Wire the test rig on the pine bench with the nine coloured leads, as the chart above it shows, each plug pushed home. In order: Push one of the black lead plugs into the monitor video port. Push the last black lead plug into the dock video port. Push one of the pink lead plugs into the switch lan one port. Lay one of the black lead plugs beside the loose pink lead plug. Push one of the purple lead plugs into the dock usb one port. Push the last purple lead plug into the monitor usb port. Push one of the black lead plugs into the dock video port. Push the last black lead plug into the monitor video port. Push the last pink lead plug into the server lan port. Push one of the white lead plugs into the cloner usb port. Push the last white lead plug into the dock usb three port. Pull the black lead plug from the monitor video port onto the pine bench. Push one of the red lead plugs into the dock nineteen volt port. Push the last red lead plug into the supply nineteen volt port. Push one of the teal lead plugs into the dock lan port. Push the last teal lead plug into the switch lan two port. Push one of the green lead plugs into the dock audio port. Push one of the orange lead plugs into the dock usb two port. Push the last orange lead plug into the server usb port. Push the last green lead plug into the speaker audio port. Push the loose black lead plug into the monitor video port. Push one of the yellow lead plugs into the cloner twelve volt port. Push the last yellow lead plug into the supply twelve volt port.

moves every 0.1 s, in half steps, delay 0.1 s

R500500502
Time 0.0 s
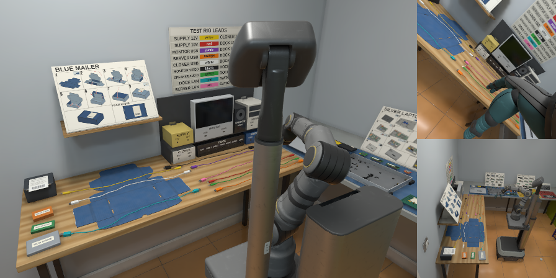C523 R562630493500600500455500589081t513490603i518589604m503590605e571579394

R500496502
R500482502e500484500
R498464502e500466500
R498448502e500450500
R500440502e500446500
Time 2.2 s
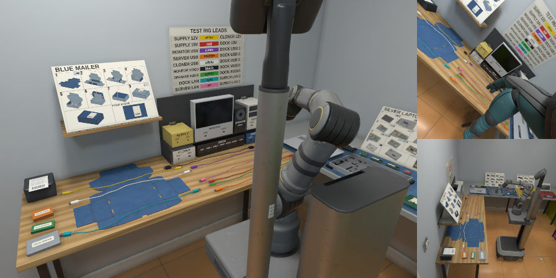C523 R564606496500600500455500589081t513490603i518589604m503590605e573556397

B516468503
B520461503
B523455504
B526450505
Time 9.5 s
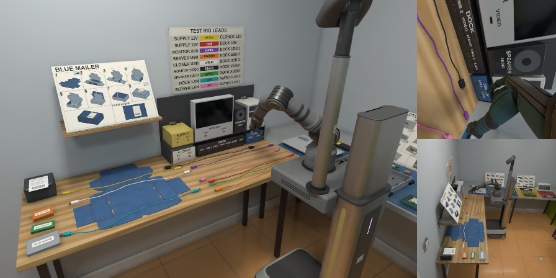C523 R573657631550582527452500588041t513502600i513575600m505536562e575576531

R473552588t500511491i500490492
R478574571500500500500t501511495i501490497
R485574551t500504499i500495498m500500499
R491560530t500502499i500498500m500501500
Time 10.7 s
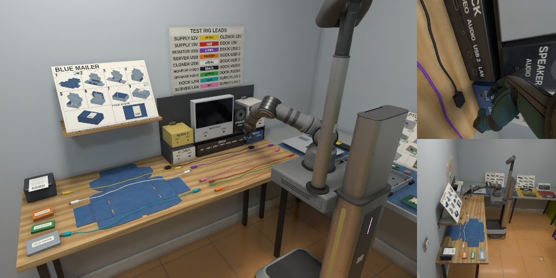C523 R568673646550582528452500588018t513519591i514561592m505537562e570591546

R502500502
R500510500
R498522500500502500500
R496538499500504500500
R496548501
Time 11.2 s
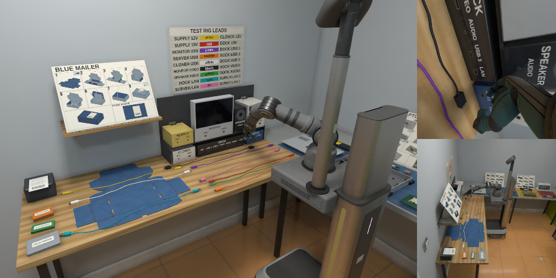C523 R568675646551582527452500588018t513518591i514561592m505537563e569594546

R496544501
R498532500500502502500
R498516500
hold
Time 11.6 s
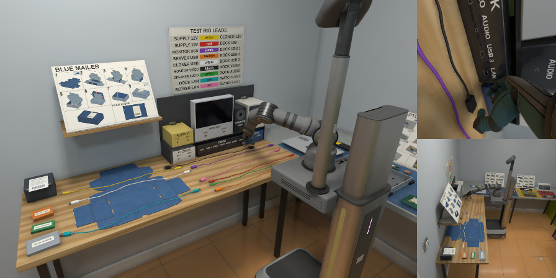C523 R567682646551582526454500589018t513518591i514561592m505537563e567599547

hold
hold
R507512503
R511526506500502498500
R514534508
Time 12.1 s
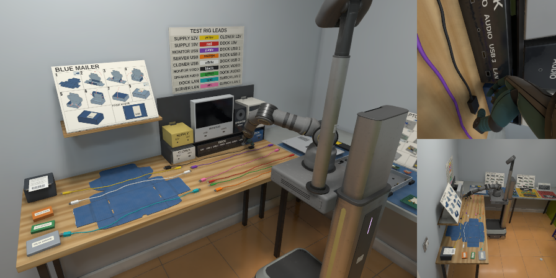C523 R567684646551582526454500589018t513518591i514561592m505537563e567601548

R509532506
R507524503
R504518501
R502510502
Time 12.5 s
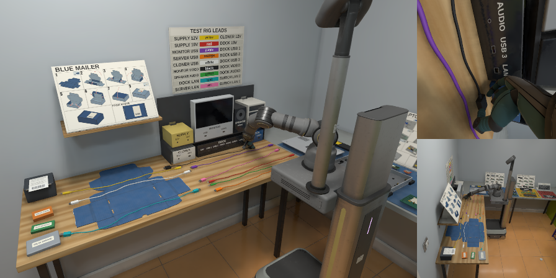C523 R569689647552582526455500589018t513518591i514561592m505537563e567605549

hold
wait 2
R502500500
R502502500
R502504500
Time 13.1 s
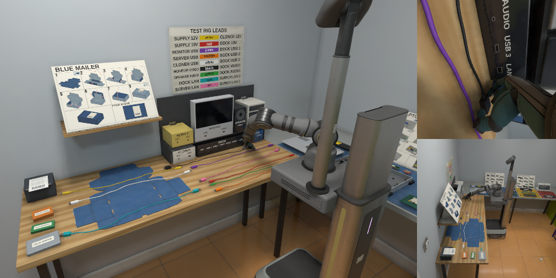C523 R569690647552582526455500589018t513518591i514561592m505537563e567605549

R500506502500500502500
R500508502
R500500502500500500500
Rt501499500
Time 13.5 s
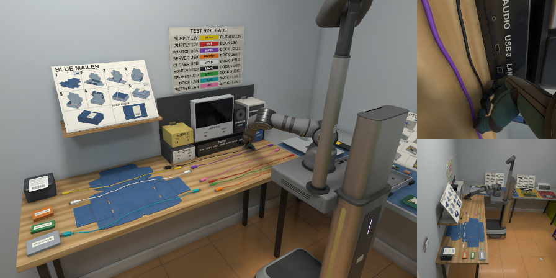C523 R569690647551582526455499589018t513518591i514561591m505537563e567606549

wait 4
R502502502
R502504502t500503500i500497500
Rt500505500i500495500
Rt501505500
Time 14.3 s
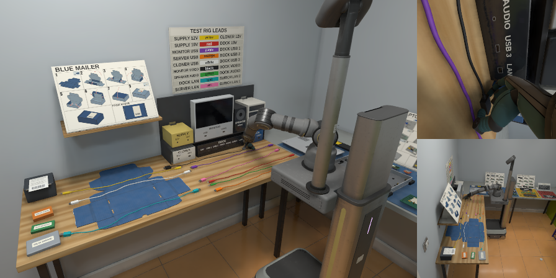C523 R569690647551582526455500589016t513519591i514559591m505537563e567606549

Ri501495500
Rt501502500i501495500
Ri501495500
Rt501502500i501495500
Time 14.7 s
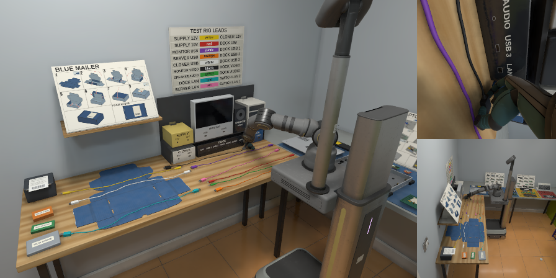C523 R569690647551582526455500589011t514522590i515555591m505537563e567606549

Rt500501500i499500500
Rt501507497i501493497m500500499
Rt502515493i503486492m500500497
R502502500t503520490i504481488
R504488499m500500497
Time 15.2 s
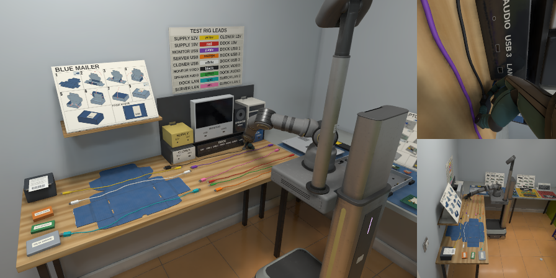C523 R569690647551582526455500589008t515524590i516554591m505537561e567606549

R508472499t502520490i502480488m500500497
R531454501t502519490i503481489
R557450502t501515493i502485492m500500497
R592454502t501510495i501489494
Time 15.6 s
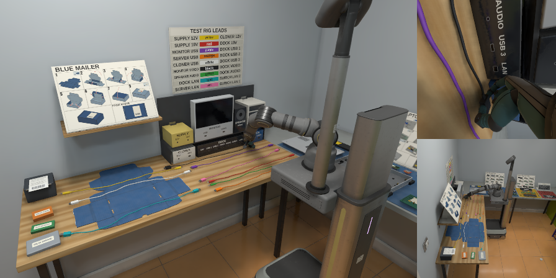C523 R571685647551582526455500589008t515524591i515553592m505537557e568599549

R616458502t501509496i502490495m500500497
R628460500i501490495
R632462501m500500498
R632462501
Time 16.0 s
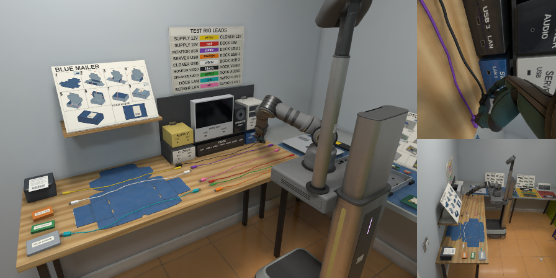C523 R591678647551582526455500589008t515524591i515553592m505537554e575587553

R632462501
R631460497500496500500m500501499
R617458493500492500500
R558460482500482500500
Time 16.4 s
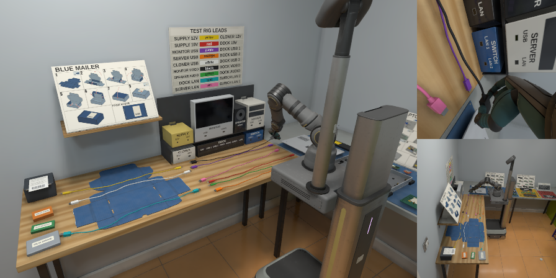C523 R614671647551582527454500589009t515524591i515553592m505537553e588575560

R488462470498472500500
R429466458498462500500
R404466454498458500500t500511495i502489494
R396468453500454500500t500513494i502487493
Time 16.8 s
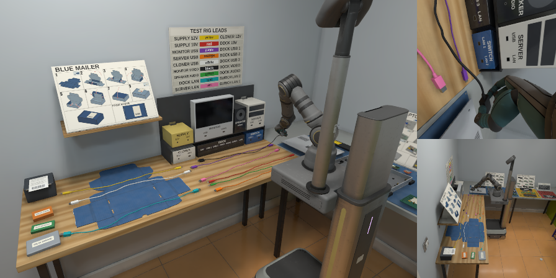C523 R612665642545582535439500579009t515524591i515553592m505538553e594566554

R394468454500454500500t501515493i503485492
R396470453500452500500t501517491i503483490
R396472453498454500500t502519490i504482489
R399476455498452500500t502521488i503480486
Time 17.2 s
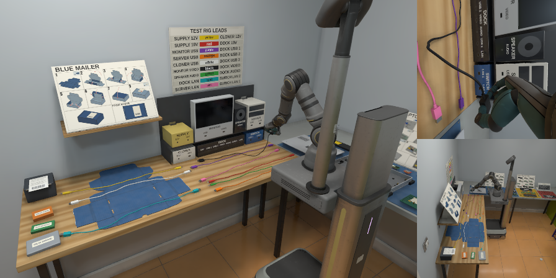C523 R593659634534582547419500559009t514524591i517553592m505538553e599560546

R403482456498454500500e521484482
R412488461500452500500
R418492464500454502500
R423494467498452502500t502517491i502483490m500500499
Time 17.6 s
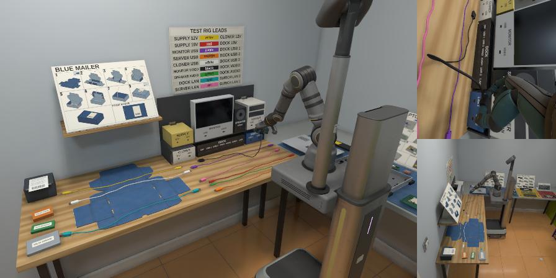C523 R576656626520582554406501533008t514524591i516553592m505538553e603557543

R423496467498454502500t502514493i502486492
R423498467498452500500i502485491
R421500467500454500500t502516491i500483489
R422502471500452500500t503514493i497486491
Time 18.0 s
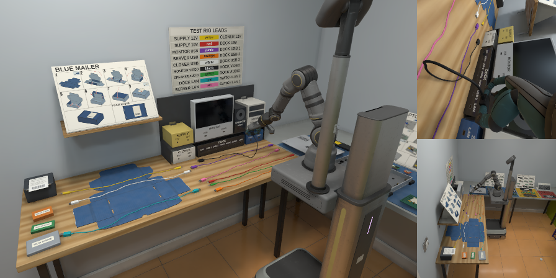C523 R561655620503582557400500505008t513525590i518553592m505538552e603558545

R421502479498454500500t503510495i501489494
R422504494498452500500t502509496i502490495
R420504508498454502500e457536530
R422508520500456502500t500510495i502489494
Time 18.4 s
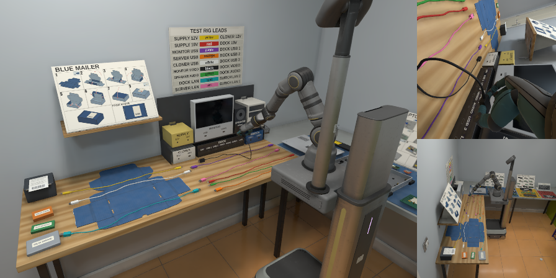C523 R547656617487582556403501476009t515524591i515553592m505538552e598562549

R428508527500460502500t501513494i503487493m500500501
R440508529500468500500t501515492i503485491
R457506530500474500500t501517491i502484489
R467504530500484500500t502519490i501482488
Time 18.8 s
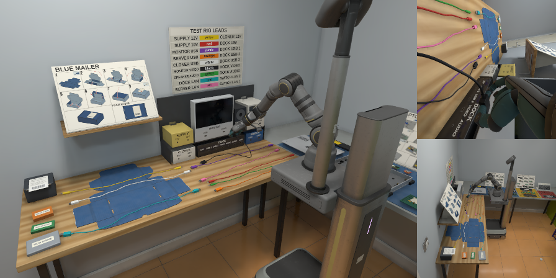C523 R534657621474582551411500455009t515524591i517553592m505538553e591570555

R473504531500490502500t503521488i503480486
R479504530t502519490i503482488
R485504527t502520489i503481488
R491502518i504482488
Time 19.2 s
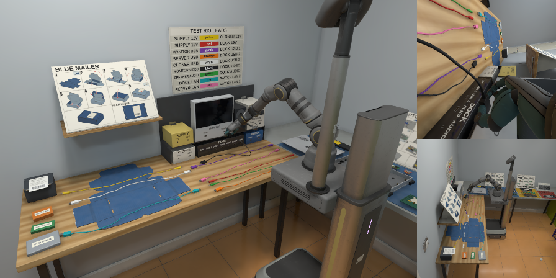C523 R529658626471582549414500449009t515524591i515553592m505538553e588575559

Rt501515492i503485491m500500499
Rt500511495i501489494
Rt500510495i502490495
hold
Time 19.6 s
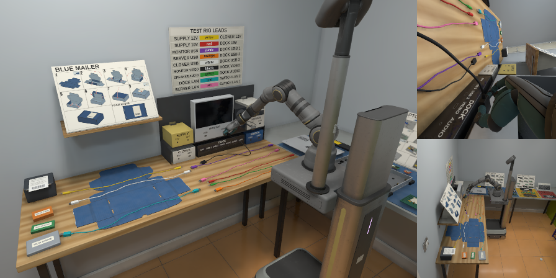C523 R528658628471582549414500449009t515524591i515553592m505538552e588576560

R500498502
hold
hold
hold
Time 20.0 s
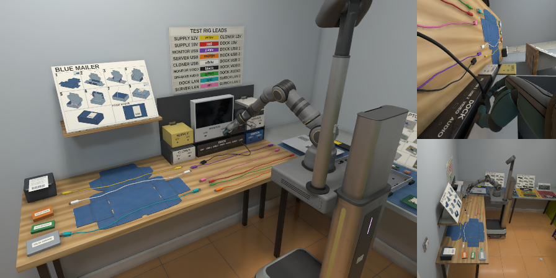C523 R528658628471582549414500449009t515524591i515553592m505538552e588576560

hold
hold
R502500498
R500498498
R500498498
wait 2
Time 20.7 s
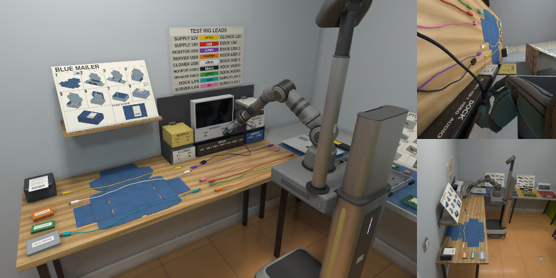C523 R528658628471582549414500449009t515524591i515553592m505538552e588576560

R499500506
R494500511
R491500518
R491500518
R493500518
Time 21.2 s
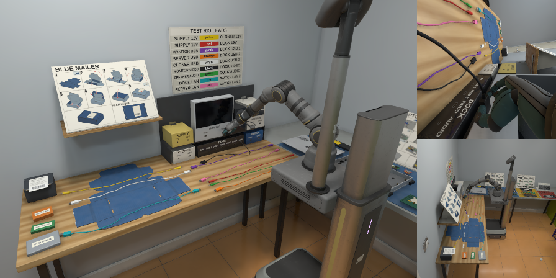C523 R527658630471582549414500449009t515524591i515553592m505538552e587578561

R494500513502500500500
R492498514
R494498511
R495498509500500500500
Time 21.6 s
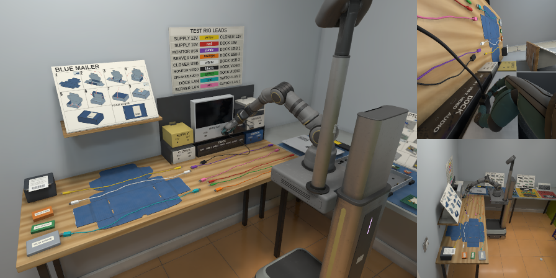C523 R525658632471582550414500449009t515524591i515553592m505538552e586579562

Rt499510495i502489494m500500501
Rt499513494i503487492
Rt499515493i503485491
Rt499517492i502484490
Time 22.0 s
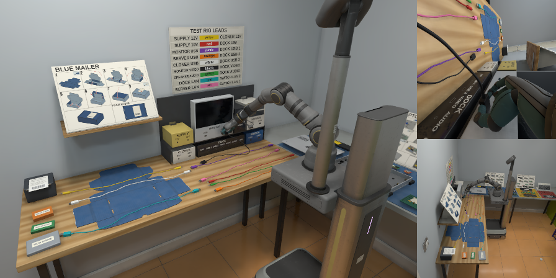C523 R525658633471582550414500449009t516524591i518553592m505538553e586580562

R498500500t500519490i501482488
Rt501521489i503480487
Rt501521488
hold
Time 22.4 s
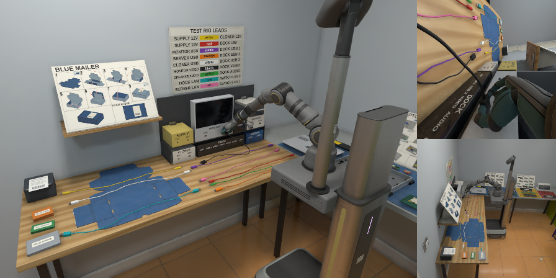C523 R525658633471582550414500449009t515524591i515553592m505538553e586580562

hold
hold
R499498506500498500500
R497498509500496500500
R496498511500494500500
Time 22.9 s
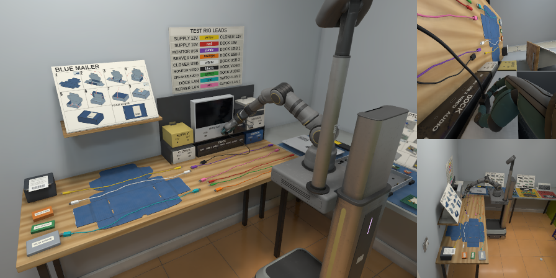C523 R525658633471582549414500448009t516524591i516553592m505538553e586580563

R494498513500494500500
R495500515500494500500
R493500516500494500500
R493500516
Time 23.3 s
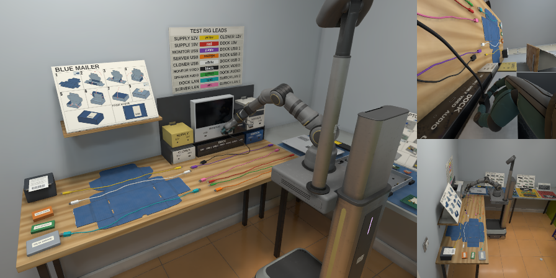C523 R525658634469582548416501445009t517524591i516553592m505538553e586582564

R491500518
R491500516500498500500
R493500516500496500500
hold
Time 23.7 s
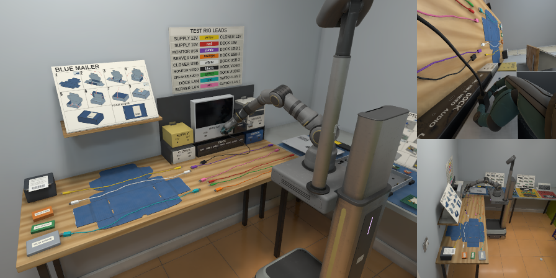C523 R524658635468582548417501444009t517524591i516552591m505538553e586584565

R495500509
hold
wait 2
R495500509
R494500511
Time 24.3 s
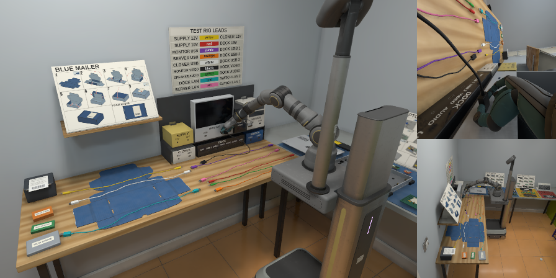C523 R524658635468582547418501443009t517524591i515553591m505538553e586584566

hold
hold
Rt497521488
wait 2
R497500507
R500500502t497516492i502484491
R500500500t499506498i501494498
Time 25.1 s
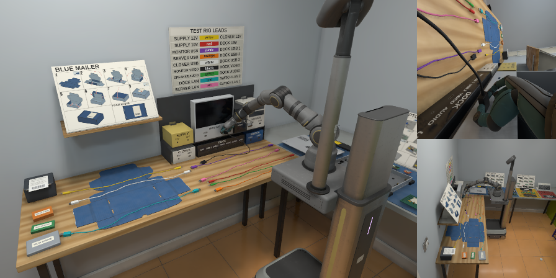C523 R523658635468582547418501443009t518524591i516553592m505538553e586584566

R502500498t500499500i499500500
Ri499501500
Rt500498500i499502500
Rt500497500i500503499
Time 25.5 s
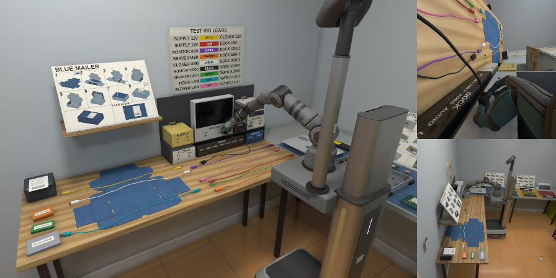C523 R524658635468582547418501443010t517523591i515554592m505538553e586583565

Rt499494501i499507500m500500501
Rt498494500i499506500m500499505
Rt497498499m500500505
Rm500500505
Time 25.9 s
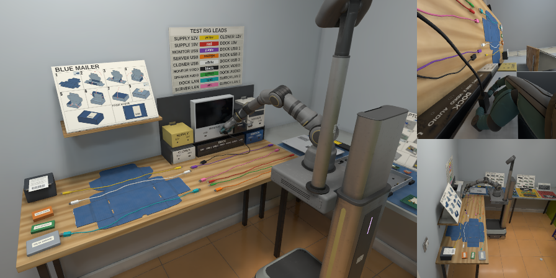C523 R523658635468582547418501443019t516517591i515560592m505537556e586584565

R502496500m500500505
R504484497t499501500
R507468493t499500500i499500500
R513448483496504501500m500500501
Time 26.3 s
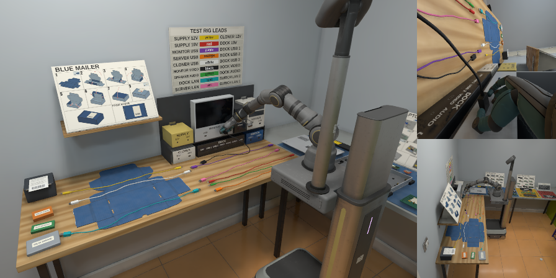C523 R524657635468582547418501443018t514518590i514561592m505537561e586582565

R519436468492508501500m500500501
R528442442486514502500
R538454418480518502500
R547468396472524503500
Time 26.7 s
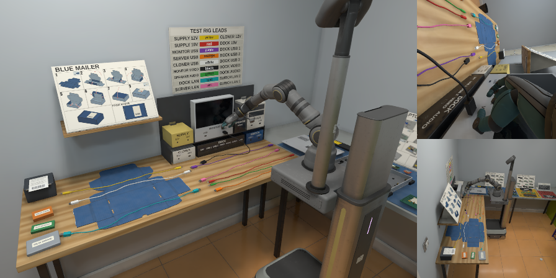C523 R527647628469584545415497448018t514518590i514561592m505537562e590571557

R547474386468528504500
R541480379466532504500
R533484376464532502500
R522490372464532502500
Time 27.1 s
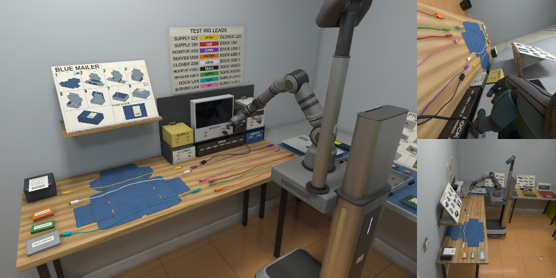C523 R535643608474590534407487465018t514518590i514561592m505537562e601558544

R512494374464530502500
R500498384464530502500
R489500404464532502500
R471500438466532502500
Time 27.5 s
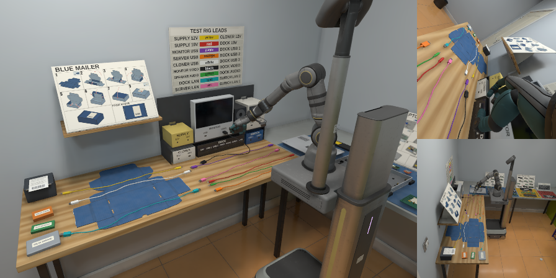C523 R537642586477596519403480487018t514518590i514561592m505537562e612553536

R452500472466532504500
R433500512466532504500
R419500545464532504500
R407500569466532504500
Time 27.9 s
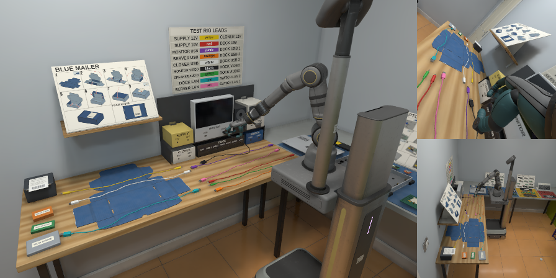C523 R528642581478597503403478511018t514518590i514561592m505537562e606555537

R401502583467532506500e403554538
R403508584468532506500
R410518579467532506500
R424538566467532506500
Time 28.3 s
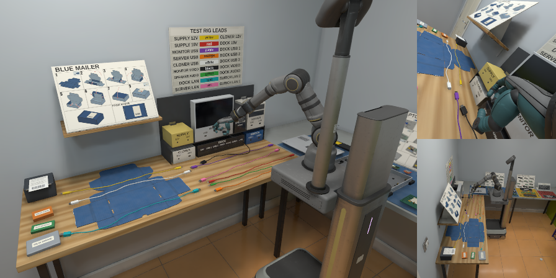C523 R511643594475596487408480534018t514518590i514561592m505537562e589565544

R438558554467532506500
R454582537468532506500
R468598526468532506500
R480616514468532506500
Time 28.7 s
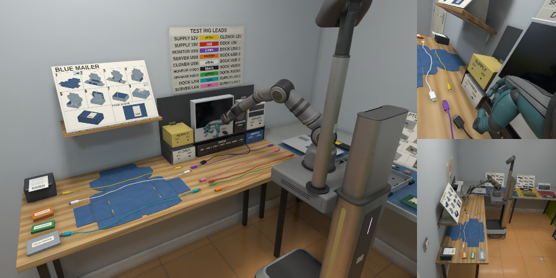C523 R500654602469591473417488555018t514518590i514561592m505537562e580578551

R489624506470530505500
R492618501474526505500
R496602501480522504500
R498574502486516502500
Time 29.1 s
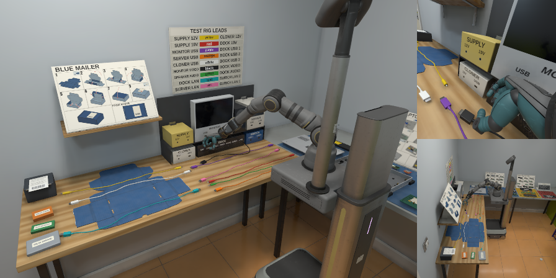C523 R497674602461584463428497569018t514518590i514561592m505537562e575590557

R500550500492510501500
R502526502
hold
R502502502
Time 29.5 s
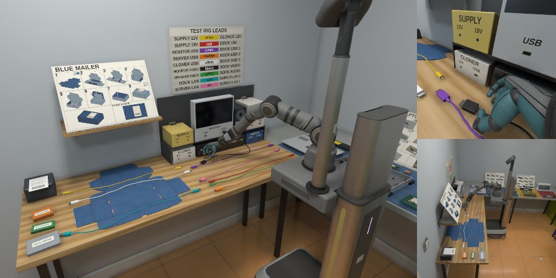C523 R497683602458582461432500574018t514518590i514561592m505537562e574594558

hold
hold
R493508493500498500500
R483516487498496500500
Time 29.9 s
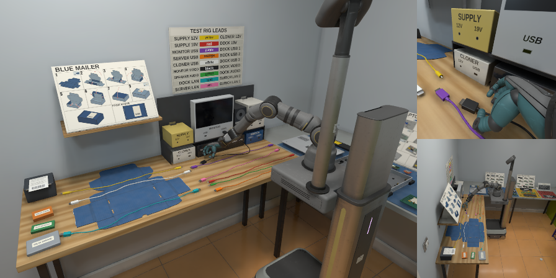C523 R496684602458582461432500574018t514518590i514561592m505537562e574595558

R478526481498494500500
R479528483
R488530488
R493528493500498502500
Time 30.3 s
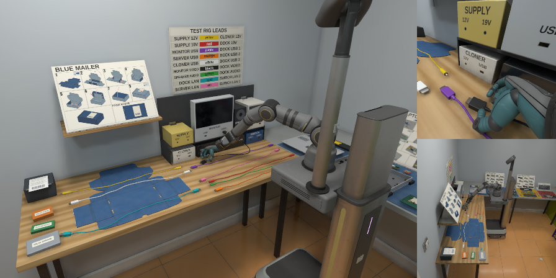C523 R493689599459582460430501572018t514518590i514561592m505537562e573600559

R498522498
R500516500
hold
Ri500501500
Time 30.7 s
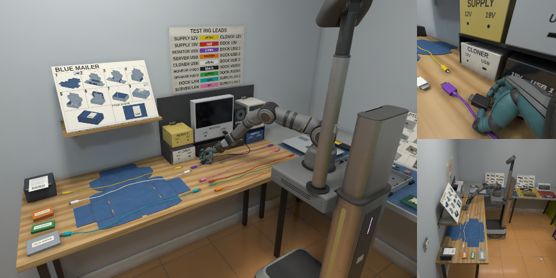C523 R492691599459582460430500571018t514518590i514560591m505537562e572602559

hold
hold
R500508500
hold
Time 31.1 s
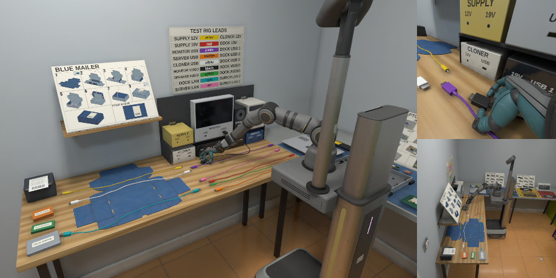C523 R492691599459582459430500571018t514518590i514561591m505537562e572602559

Rt499500501i499501501
hold
Rt500505501i500496501
hold
Rt500505500i501495500
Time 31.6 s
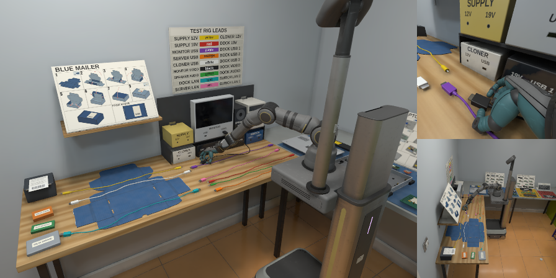C523 R492691599459582459430500571016t515519591i514558591m505537562e572602559

Ri500495500
Ri500495501
Rt499503500i500496501
Rt499504500i501495501
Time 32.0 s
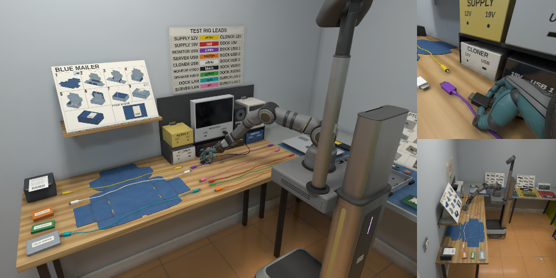C523 R492691599459582460430500571012t515521591i515553592m505537562e572602559

Rt499500500i501495500
R502508498500500498500t499508497i501493497m500500499
Rt501517492i503485491m500500497
Rt501524488i504481486
